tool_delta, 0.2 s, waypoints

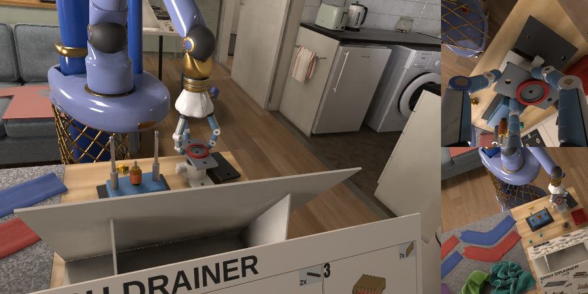R -24 402 669, 2 100 -2, 48 -2 -88, 58, tips 0 -32 146, 34 19 146, -35 20 146. Base. Camera 1285, 6 52 85, 99 -12 0

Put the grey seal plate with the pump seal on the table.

R501497514497500501485t500502500i483498496m517498496 B500500500
